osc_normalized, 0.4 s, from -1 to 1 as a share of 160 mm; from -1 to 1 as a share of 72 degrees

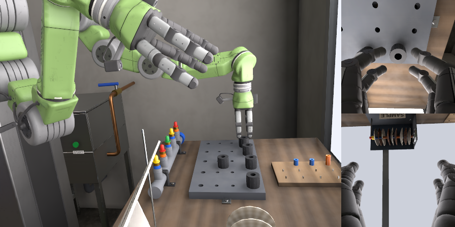R 568 -362 367, 82 0 -57, 0 100 0, 126, tips 18 -74 147, 18 74 147, -18 74 147, -18 -74 147. L 643 189 57, 0 0 -100, -1 100 0, 41, tips 18 29 147, 18 -28 147, -18 -28 147, -18 28 147. Base. Camera 613 -794 409, -22 94 -26, 97 20 -10

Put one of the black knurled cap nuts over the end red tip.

[0.000, 0.000, 0.000, 0.000, 0.000, 0.000, -1.00, 0.000, 0.000, 0.000, 0.000, 0.000, 0.000, 0.000, 0.000, 0.000, 0.000, 0.000, 0.000, -0.004, -0.001, -0.117, 0.000, 0.000, 0.000, 0.74, 0.000, -0.083, -0.001, 0.000, 0.085, 0.000, 0.000, 0.084, -0.001, 0.000, -0.084, -0.001, 0.000, 0.000, 0.000]
